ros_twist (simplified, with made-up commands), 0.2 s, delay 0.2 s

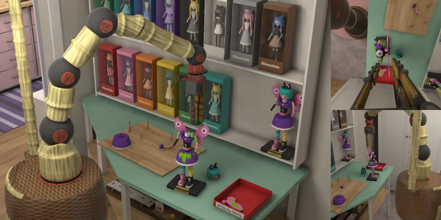R 613 -39 1122, 1 -3 -100, 83 55 -1, 36. Base. Camera -323 -1654 2064, 40 81 -44, 90 -44 -1

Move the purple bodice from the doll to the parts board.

twist: {linear: {x: -0.039, y: 0.016, z: -0.031}, angular: {x: 0.04, y: 0.01, z: -0.02}}
gripper: {position: 0.061}
cmd_vel: {linear: {x: 0.000, y: 0.000}, angular: {z: 0.00}}
